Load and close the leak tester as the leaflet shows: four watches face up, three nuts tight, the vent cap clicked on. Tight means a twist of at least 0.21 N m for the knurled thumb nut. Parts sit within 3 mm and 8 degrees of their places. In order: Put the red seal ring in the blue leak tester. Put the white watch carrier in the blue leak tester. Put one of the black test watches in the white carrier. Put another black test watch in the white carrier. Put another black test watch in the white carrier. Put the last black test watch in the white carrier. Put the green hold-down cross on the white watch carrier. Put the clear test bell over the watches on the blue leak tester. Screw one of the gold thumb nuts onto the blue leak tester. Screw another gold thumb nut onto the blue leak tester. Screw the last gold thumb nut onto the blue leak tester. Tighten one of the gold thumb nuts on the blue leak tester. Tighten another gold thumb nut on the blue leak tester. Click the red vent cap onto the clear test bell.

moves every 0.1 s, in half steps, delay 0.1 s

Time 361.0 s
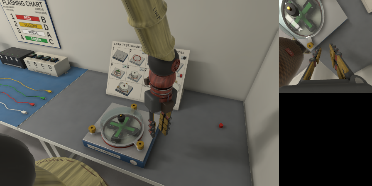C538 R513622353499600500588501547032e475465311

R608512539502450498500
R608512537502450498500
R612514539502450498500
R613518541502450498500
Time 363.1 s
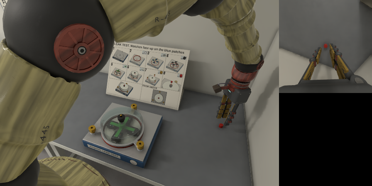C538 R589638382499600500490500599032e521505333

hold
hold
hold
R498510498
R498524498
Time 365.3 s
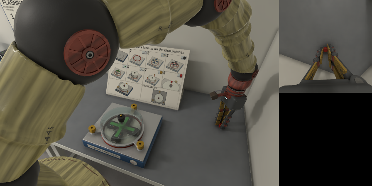C538 R588647382499600500490500600015e523510334

R498466500
R498454500
R496454499
R498468498
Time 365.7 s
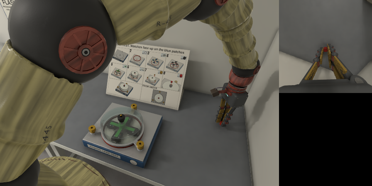C538 R588642382499600500490500600015e521507333

R498486498
R498496500
hold
hold
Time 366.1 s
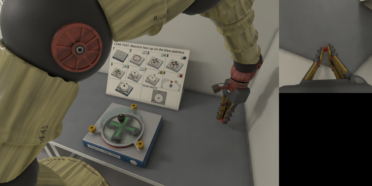C538 R588638382499600500490500600015e521505333

R498494498500500498500
R494494499
R471488498
R445482496
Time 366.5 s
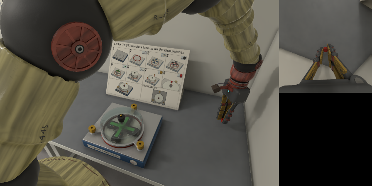C538 R588638382499600500490500599015e520504333

R416474492500498500500
R398470490
R387466487
R385464488498498502500
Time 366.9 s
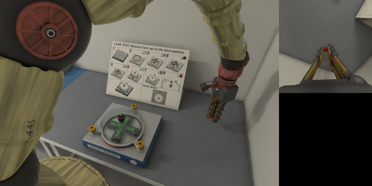C538 R577635381500600500489500599015e512495331

R385462488
R385462486498498502500
R389462487500498502500
R389464487
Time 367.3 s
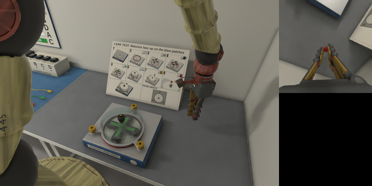C538 R551627379500600500488500599015e497482328

R389464487500498502500
R387462486498498502500
R385460486
R385460488498498502500
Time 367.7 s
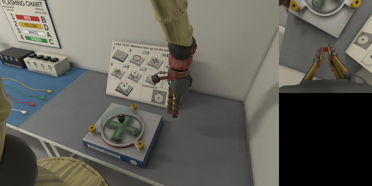C538 R528621376501600500487500599015e483472323

R385464486500496502500
R387466486
R387468486501498504500
R389468487
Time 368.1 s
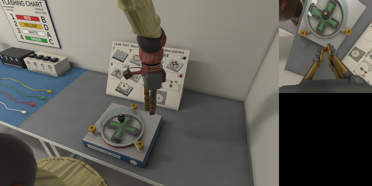C538 R505614374501600500485500599015e468464316

R395474488499498504500
R406480489
R430496492
R454508492
